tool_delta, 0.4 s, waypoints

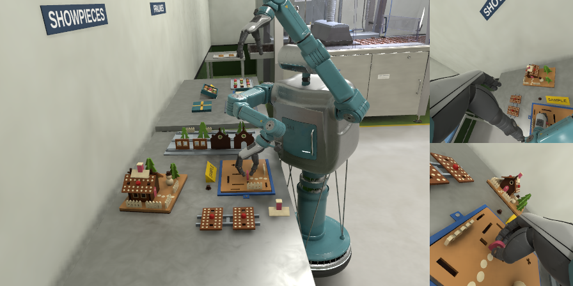R 96 667 1237, -5 100 1, -100 -5 0, 15, tips 15 32 124, 21 62 125, 4 62 125. L 123 187 1287, -4 100 -4, 75 6 66, 96, tips 15 12 123, 21 -106 124, 4 -106 125. Base. Camera 711, -2 39 92, 100 6 0

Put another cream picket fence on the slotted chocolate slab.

R528535346505501500499t500500500i500500500m500500500 B500500500
